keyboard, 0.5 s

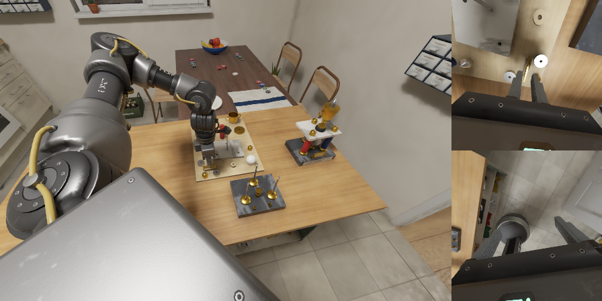R 578 367 53, 0 100 0, 76 0 -65, 110. L -70 558 451, 0 100 -1, 20 -1 -98, 19. Base. Head 41 48. Camera 632, 0 74 67, 100 0 0

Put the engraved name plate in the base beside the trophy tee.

L> f4
